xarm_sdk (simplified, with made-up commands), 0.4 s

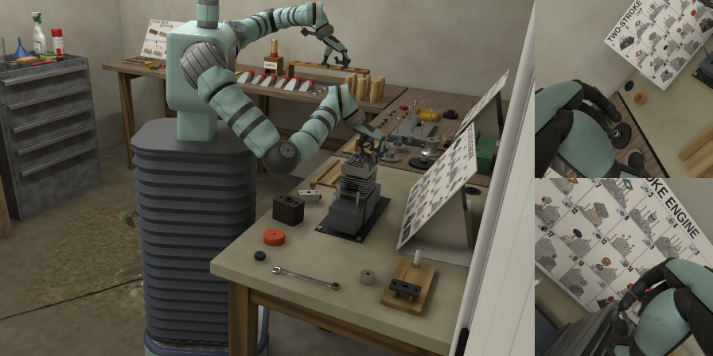R 515 -146 183, 8 -3 -100, 94 -33 9, 5, tips 11 27 90, 15 51 93, 6 38 53. L 418 221 364, 0 -1 -100, -91 42 0, 25, tips 14 -14 91, 13 -65 92, 5 -37 62. Base. Camera 257 -1465 694, -3 91 -41, 100 5 3
right.set_servo_cartesian([514.6, -146.4, 182.9, 175.0, 0.0, 70.8])
right.set_gripper_position(53)
right.move_thumb(10.8, 26.7, 90.4)
right.move_index(15.1, 50.9, 92.9)
right.move_middle(5.7, 37.9, 52.7)
left.set_servo_cartesian([418.4, 221.0, 364.4, -179.9, -0.4, -114.9])
left.set_gripper_position(264)
left.move_thumb(13.7, -13.5, 90.7)
left.move_index(13.4, -65.3, 91.5)
left.move_middle(5.4, -37.0, 62.0)
base.move(0.0, 0.0, 0.0)

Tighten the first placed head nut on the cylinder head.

right.set_servo_cartesian([514.0, -147.8, 182.5, 174.9, 0.0, 70.7])
right.set_gripper_position(142)
right.move_thumb(12.7, 21.8, 90.4)
right.move_index(14.8, 58.0, 91.9)
right.move_middle(5.7, 37.9, 57.7)
left.set_servo_cartesian([418.1, 219.7, 364.8, -179.9, -0.3, -114.9])
left.set_gripper_position(267)
left.move_thumb(13.8, -13.5, 91.1)
left.move_index(13.4, -65.4, 91.5)
left.move_middle(5.4, -36.5, 61.3)
base.move(-0.1, -0.1, 0.0)
